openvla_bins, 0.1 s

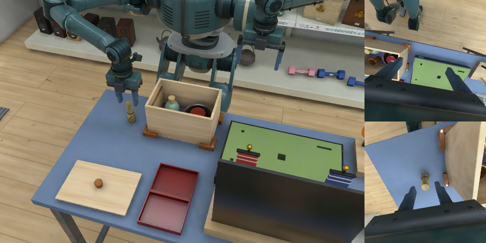R -192 -74 1159, 2 68 73, 96 20 -21, 48. L 241 -189 1045, 2 68 74, 95 22 -22, 110. Base. Camera 1666, -2 -68 -74

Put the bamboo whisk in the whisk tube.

128 131 131 128 128 128 112 128 128 128 128 128 128 255 128 128 128
